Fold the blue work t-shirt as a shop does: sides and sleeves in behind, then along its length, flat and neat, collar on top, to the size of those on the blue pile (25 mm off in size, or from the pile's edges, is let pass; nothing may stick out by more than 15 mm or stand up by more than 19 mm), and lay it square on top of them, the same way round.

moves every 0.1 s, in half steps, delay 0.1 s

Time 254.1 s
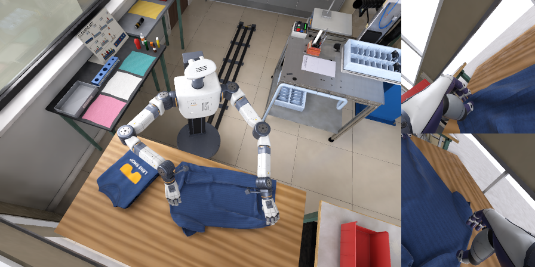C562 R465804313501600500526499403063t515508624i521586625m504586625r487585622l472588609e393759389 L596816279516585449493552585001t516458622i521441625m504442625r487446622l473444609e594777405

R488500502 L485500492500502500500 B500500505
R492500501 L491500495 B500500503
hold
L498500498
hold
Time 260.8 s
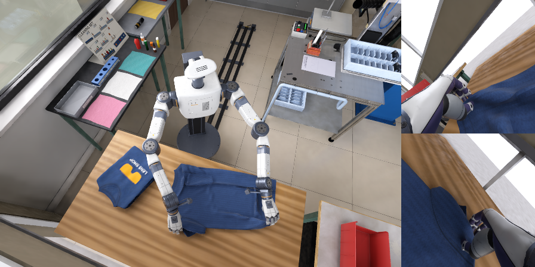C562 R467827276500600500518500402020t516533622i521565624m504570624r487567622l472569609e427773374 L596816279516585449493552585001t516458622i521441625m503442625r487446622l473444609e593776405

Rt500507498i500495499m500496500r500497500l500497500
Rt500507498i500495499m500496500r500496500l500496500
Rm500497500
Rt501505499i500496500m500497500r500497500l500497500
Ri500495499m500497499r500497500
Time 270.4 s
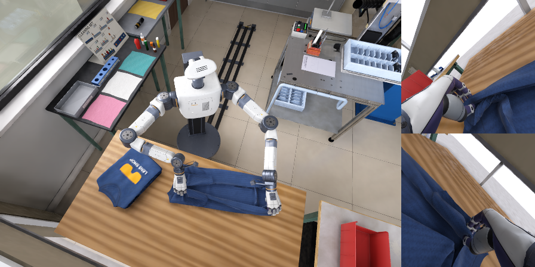C562 R473821326500599490507490401004t516540622i521559625m504559624r487557622l472559609e394764387 L602822294511592461497539592012t516466624i521439625m504439625r487439622l473439609e608774415

R501496506t500489501i500507500m500506500r500507500l500507500 L500496502502500500500t500504500i500496500m500496500r500496500l500494500
R501496504i500505500m500504500r500505500l500505500 L500494502t500505500i500495500m500495500r500495500l500494500
R499494504t500495500i500505500m500505500r500505500l500505500 L500494500t500504500r500496500
R498494502t500496500i500505500m500505500r500505500l500505500 L500494502502500500500t500505500i500495500m500495500r500495500l500495500
R498494502t500495500i500505500m500506500r500506500l500505500 L500494502t500504500r500496500
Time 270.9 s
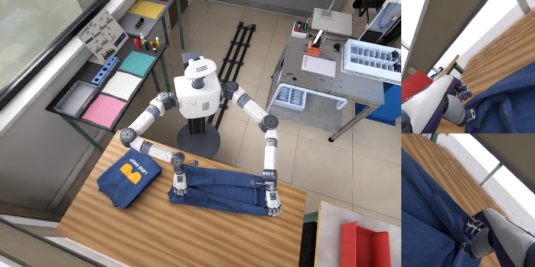C562 R473820327501599490507490401028t515526624i521568625m504568625r487568622l472571609e393764388 L602821294511592462497539592029t515475624i521432625m504432625r487431622l473429609e608774416

R498494502t500495500i500505500m500505500r500505500l500505500 L500492502502498502500t500505500i500495500m500495500r500495500l500496500
R498490502t500496500 L500488502504498501500i500497500l500497500
R496484501502498500500t500496500i500503500m500503500r500503500l500503500 L498482502507496503500t500504500i500497500m500496500r500497500l500496500e498482498
R496474499i500502500l500502500e495484505 L497476505509496503500t500502500i500498500r500498500e495472493
R493466497502498500500t500497500i500503500m500503500r500503500l500503500e495478505 L497466505509494503500t500503500i500497500m500497500r500497500l500497500e499476496
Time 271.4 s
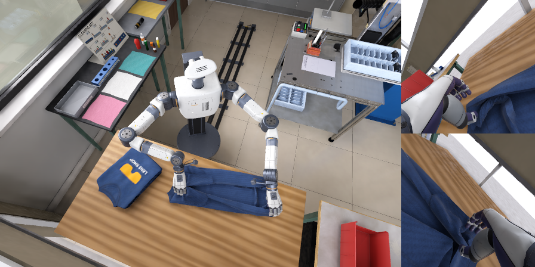C562 R472817327501600490507490401041t515519624i521575625m504575625r487575622l472577609e393763388 L602818295510593465495535593041t515481624i521426625m504425625r487425622l472423609e608771415

R493458495502498500500 L495458507509494503500e500474498
R491458495502496502500t500497500i500503500m500502500r500503500l500503500 L493458509511494504500t500503500i500497500m500497500r500497500l500497500
R491456493502496502500 L493456509511496504500l500498500
R491462493t500498500i500502500m500502500r500502500l500502500 L494460511511496504500t500502500i500498500r500498500l500498500
R489466492504498499500 L492464513509494503500
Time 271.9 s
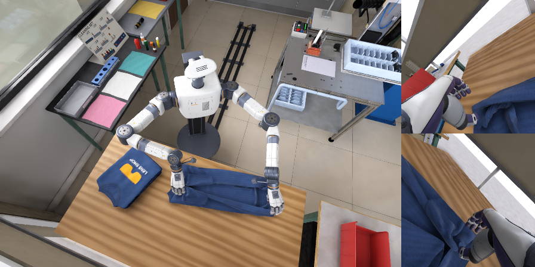C562 R470806326500600492510492401049t515515624i521579625m504578625r487580622l472582609e391757390 L601808297509596474489526596049t515485624i521422625m504421625r487421622l472419609e607764415

R486470490t500498500i500501500r500501500 L490470516509492503500t500502500i500498500m500499500r500498500l500499500
R482474487502498500500t500499500 L489474518507492503500r500499500
R479476483502496500500t500499500i500501500m500501500r500501500l500501500 L485474521507494503500m500499500r500499500l500499500
R476476479 L482476525509494503500m500499500r500499500
R472476476502498502500t500499500i500501500m500502500r500501500l500501500 L478476528509494505500t501501500i500499500m500499500l500499500
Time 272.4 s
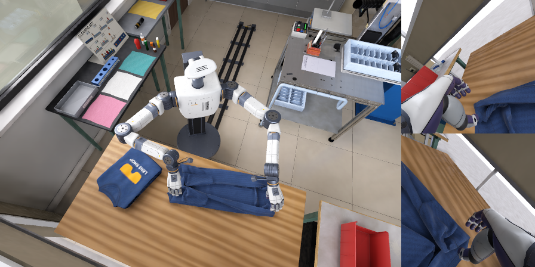C562 R466800323501600494512494401052t515514624i521580625m504580625r487581622l472583609e390755391 L598801301508598480484521596052t514487624i521420625m504420625r487419622l472417609e608760416

R467476471502498502500i500501500m500501500r500501500l500501500 L475476532507492505500m500499500r500499500l500499500e507474509
R464478467502496500500t500498500i500502500m500501500r500502500l500501500 L473476533507492503500t500502500i500499500m500499500r500499500l500499500
R460480464502496500500i500501500r500501500 L471478537509494503500i500499500m500499500l500499500
R455480461i500501500m500501500r500501500l500501500e497490505 L468478540509494505500i500499500m500498500r500499500l500499500
R453482457502498502500 L466480542509494505500t500501500i500499500m500499500r500499500
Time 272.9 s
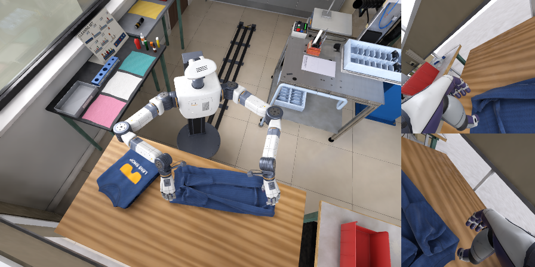C562 R458794316501600496515496401055t515512624i521582625m504582625r487582622l472584609e388755393 L592795310506599487477514596055t515488624i521419625m504418625r487418622l472416609e610754419

R450482453t500499500i500501500m500501500r500501500l500501500 L464482544509494503500t500501500i500499500m500499500r500498500l500499500
R446484452502498500500i500501500m500501500 L461482547507494503500i500499500
R443486448502498500500t500498500i500502500m500502500r500502500l500501500 L459484551507492503500t500501500i500498500m500499500l501499500
R443488446502496500500 L456484554509492505500t500501500e506478513
R440488443l500501500 L454486554509494505500t500502500m500498500r500499500l500499500e504476512
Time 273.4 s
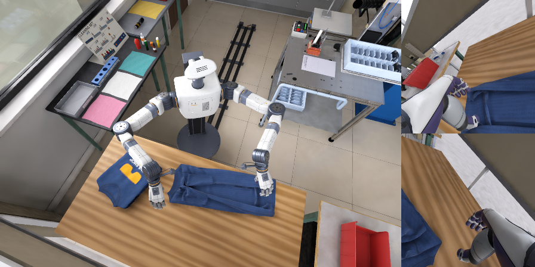C562 R443789303500600499517499401058t514510624i521583625m504584625r487584622l472586609e389754392 L581790323503600494470507595058t515489624i521417625m504417625r487416622l472414609e613749423

R438490441500498502500 L454488556509494505500l500499500
R439492445500498502500 L456492554509494503500t500501500
R460496464 L471494535
L488498514
R500500498500500500500
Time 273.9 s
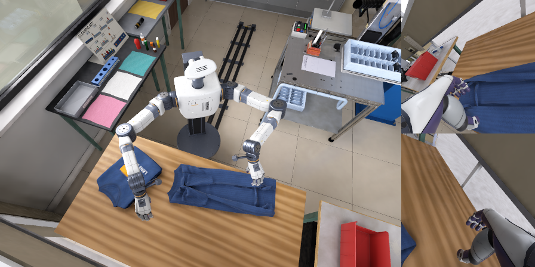C562 R430787291500600500519500402060t514510624i521584625m504584625r487585622l472587609e393755389 L571787335501600499466501594060t515491624i521416625m504415625r487415622l473413609e614746425

hold
hold
hold
hold
hold
B500500505
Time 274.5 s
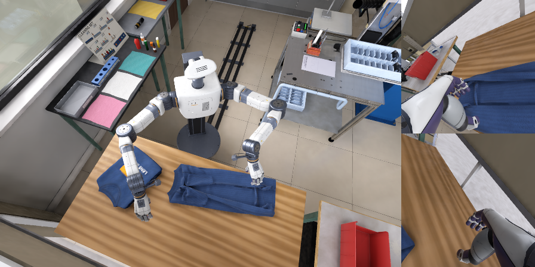C562 R430788291500600500519500402060t514510624i521584625m504584625r487585622l472587609e393755389 L571787335500600500466500594060t515491624i521416625m504415625r487415622l473413609e614746425

B500500515
B500500527
B500500538
B500500547
B500500555
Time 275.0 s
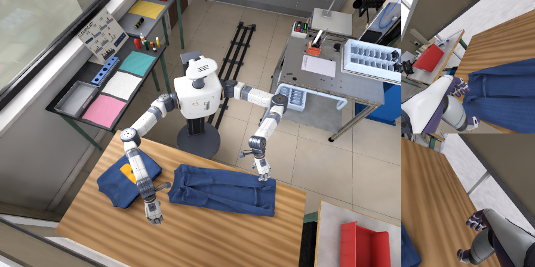C562 R448788286500600500528500404060t514510624i521584625m504584625r487585622l472587609e400755382 L585787343501600500458500591060t515491624i521416625m504415625r487415622l473413609e618746434

B500500563
B500500570
B500500575
B500500577
B500500579
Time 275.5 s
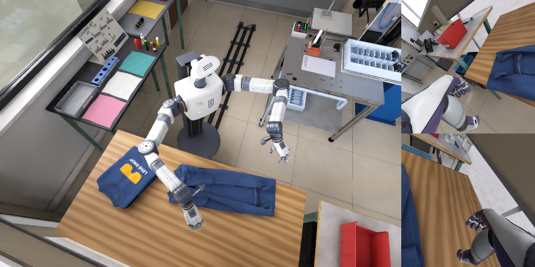C562 R500788281500600500551500414060t514510624i521584625m504584625r487585622l472587609e428755363 L618787370500600500436500577060t515491624i521416625m504415625r487415622l473413609e627746465

B500500579
B500500578
B500500575
B500500571
B500500566
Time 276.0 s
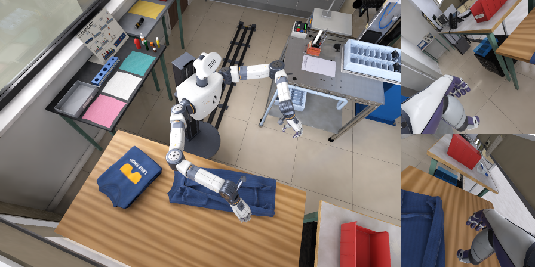C562 R558787292500600500574500432060t514510624i521584625m504584625r487585622l472587609e467755349 L646788411500600500417500555060t515491624i521416625m504415625r487415622l473413609e627746505

B500500559
B500500549
B500500540
B500500530
B500500519
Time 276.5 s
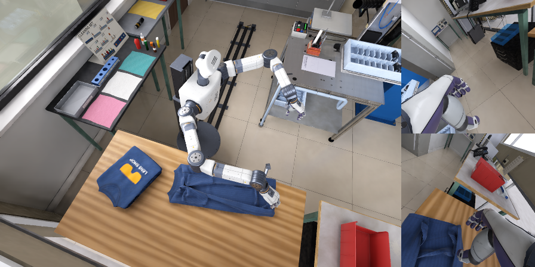C562 R594787308500600500585500448060t514510624i521584625m504584625r487585622l472587609e495755346 L657787442500600500408500538060t515491624i521416625m504415625r487415622l473413609e620746532

B500500508
hold
hold
R501506496 B500500500
R505512491500498500500
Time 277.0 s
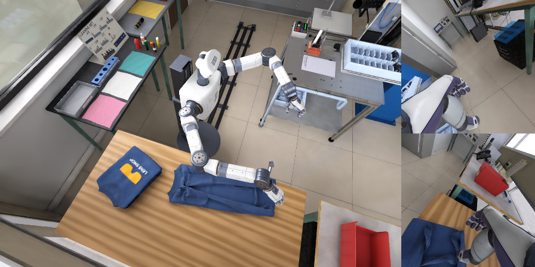C562 R598788310500600500586500450060t514510624i521584625m504584625r487585622l472587609e500755347 L658787445500600500407500536060t515491624i521416625m504415625r487415622l473413609e618746536

R507524481500496502500
R508534472500494502500
R508546464503492504500
R510550460502492502500
R510552462500492502500
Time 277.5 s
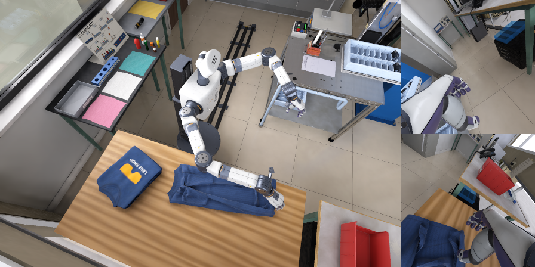C562 R600796304498600501589503454060t514510624i521584625m504584625r487585622l472587609e505758347 L658787445500600500407500536060t515491624i521416625m504415625r487415622l473413609e618746536

R509554466500492502500
R507552470501490504500
R506550475501492504500
R505550481500494502500
R504548485500496500500
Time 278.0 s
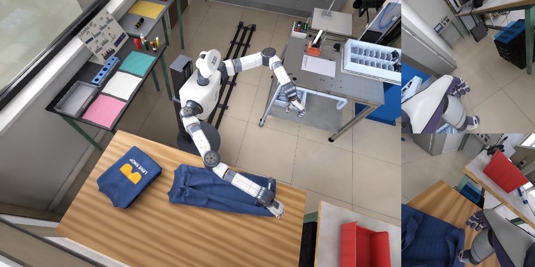C562 R602809296495600502592505461060t514510624i521584625m504584625r487585622l472587609e515764351 L658787445500600500407500536060t515491624i521416625m504415625r487415622l473413609e618746536

R502548489500496500500
R501546492
R501542494
R499536496
R500530498
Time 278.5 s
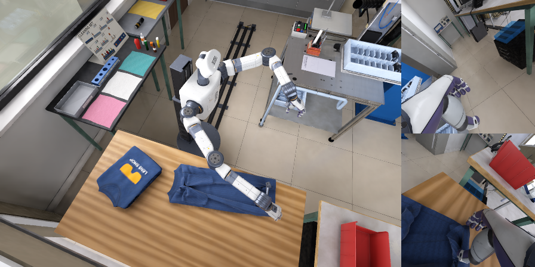C562 R602820293495600502593505463060t514510624i521584625m504584625r487585622l472587609e521770354 L658787445500600500407500536060t515491624i521416625m504415625r487415622l473413609e618746536

R500528500
R502522500
R500514500
R500508500
R500506500t501499500
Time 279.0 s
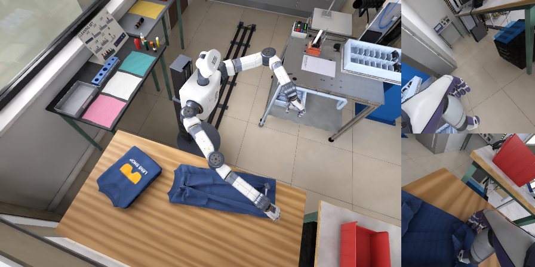C562 R602826293495600502593505463060t514510624i521584625m504584625r487585622l472587609e522773354 L658787446500600500407500536060t515491624i521416625m504415625r487415622l473413609e618746536

hold
R500502500
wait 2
R500502500
R498504500t500502500i500499500r500496500l501496500
Rm500499500r500499500l501499500
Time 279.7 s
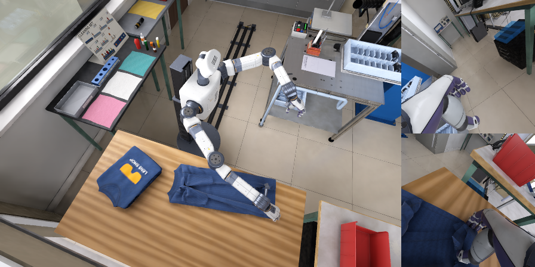C562 R602826293495600502593505463060t515509624i521584625m504584625r487585622l472587609e522773354 L658787446500600500407500536060t515491624i521416625m504415625r487415622l473413609e618746536

hold
Rl500502500
Rt500504500i500498500r500495500l500495500
Rt501511500i500494500m500497500
Rt501517498i500491499m500495499l500495500
Rt501516498i500491499m500495499r500497500l500497500
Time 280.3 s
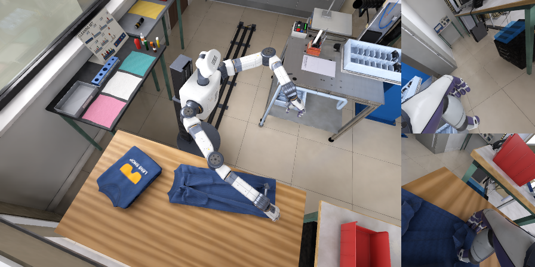C562 R602826294495600502593505463054t515513624i521581625m504583625r487580622l473581610e521774354 L658787446500600500407500536060t515491624i521416625m504415625r487415622l473413609e618746536

Rt501513498i500493500m500494500r500495500l500495500
Rt500505499m500495500r500493500l500494500
Rt500501500r500495500
Rt499496501i500502500m500499500r501500500l499500500
Rt499491502i500505501m500502501r500504500l500504500
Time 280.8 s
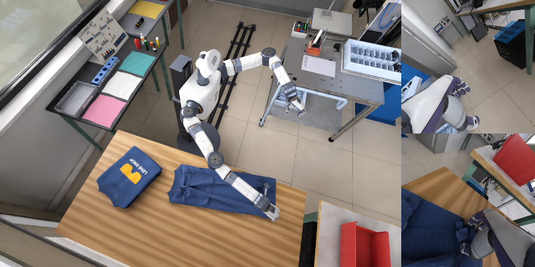C562 R602827294495600502593505463031t516527623i521571625m504575624r487572622l473574610e521774354 L658787446500600500407500536060t515491624i521416625m504415625r487415622l473413609e618746536

Rt499490502r500505500l500505500
Rt500491501i500504500
Rt500493500
Rt500495500
Rt500496500
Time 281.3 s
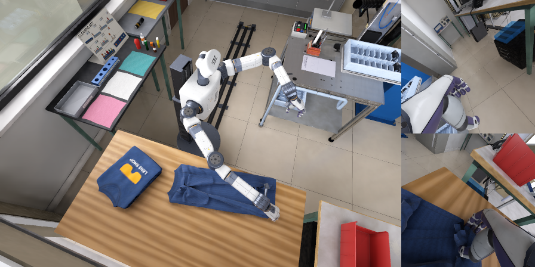C562 R602827294495600502593505463045t515517624i521577625m504577625r487577622l473579610e521774354 L658787446500600500407500536060t515491624i521416625m504415625r487415622l473413609e618746536

Rt500504500i500498500m500499500r500494500l500494500
Rt501512498i500495499m500497499
Rt501518497i500492499m500495499
Rt501517497i500492499r500498500
Rt501512497i500493499m500496499r500498500l500498500
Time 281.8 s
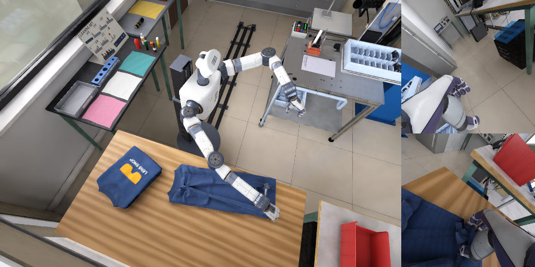C562 R602827294495600502593505463033t515525623i521572625m504574625r487571622l473573610e521774354 L658787446500600500407500536060t515491624i521416625m504415625r487415622l473413609e618746536

Rt501507499m500496500r500496500l500496500
Rt500504500i500497500m500496500r500496500l500495500
Rm500497500r500496500
Rt500504500i500496500m500496500r500496500l500496500
Rt500503500r500496500l500496500
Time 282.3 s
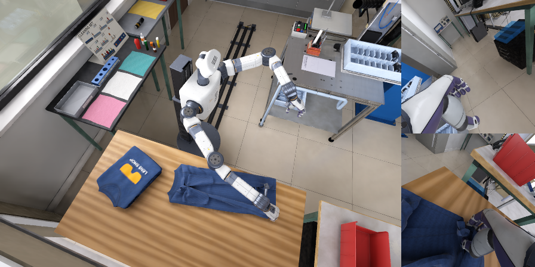C562 R602827294495600502593505463015t516536622i521565624m504568624r487567622l473569610e521774354 L658787446500600500407500536060t515491624i521416625m504415625r487415622l473413609e618746536

Rt500506498i499495499m500496499r500497500
Rt500505499m500497500r500497500l500497500
Rt501507498i500496500m500496500r500497500l500497500
Ri500497500m500497500
Rt501507498i500496499m500497499r500497500l500498500
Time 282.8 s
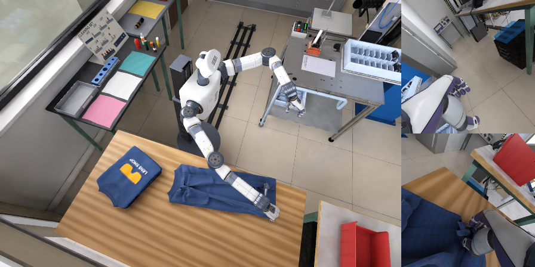C562 R602827294495600502593505463006t516540621i521560624m504562624r487561622l473563610e521774354 L658787446500600500407500536060t515491624i521416625m504415625r487415622l473413609e618746536

Rt501507498i500495499m500497499r500497500l500498500
hold
Rt500507498m500497500l500498500
Rt500508497i500494498r500498500
Rm500496499l500498500
Rt501509497r500498500
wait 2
